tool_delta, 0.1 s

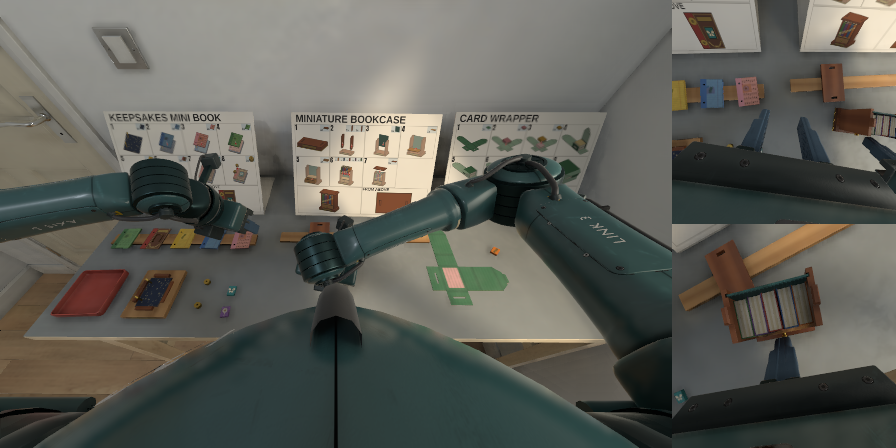R -8 470 248, 8 92 37, 98 1 -21, 0. L -204 382 318, 13 89 43, 96 0 -28, 40. Base. Head 0 50. Camera 541, 0 76 65, 100 0 0

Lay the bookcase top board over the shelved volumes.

R491506483502499500540 L510515520502496496534 B500500500
